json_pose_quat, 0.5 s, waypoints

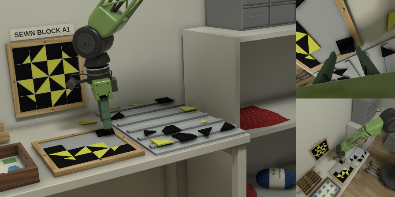R 956 91 42, -3 -7 -100, 68 -73 3, 57. Base. Camera 241 1071 442, 49 -83 -27, -87 -49 -5
{"arm": {"position": [0.956, 0.091, 0.042], "rotation": [0.026, 0.931, 0.363, -0.026], "gripper": 0.057}, "base": [0.000, 0.000, 0.000]}

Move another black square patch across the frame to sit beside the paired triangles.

{"arm": {"position": [0.957, 0.088, 0.042], "rotation": [0.027, 0.926, 0.375, -0.028]}}
